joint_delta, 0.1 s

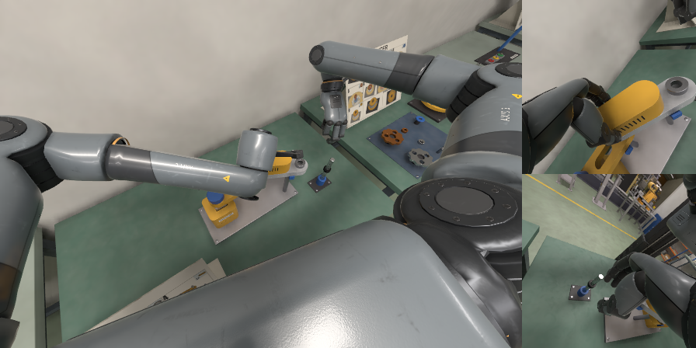R joints 56 78 -62 91 113 -110 -140, 463 -402 239, -1 0 -100, -98 22 1, 36, tips 17 20 123, 26 73 124, 6 73 124, -13 40 66. L joints 84 26 -94 118 39 -81 109, 436 -135 236, 0 -2 -100, -98 19 -1, 51, tips 15 -12 123, 26 -79 125, 6 -80 124, -14 -43 57. Torso joints 751. Base. Camera 116 -23 711, 49 -18 -85, -34 -94 0

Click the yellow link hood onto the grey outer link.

R450570510596529558541492t500507499i500496500m500496499r500500500 L500501500500500500499502t500501500i500499500m500499500r500500500 B500500500
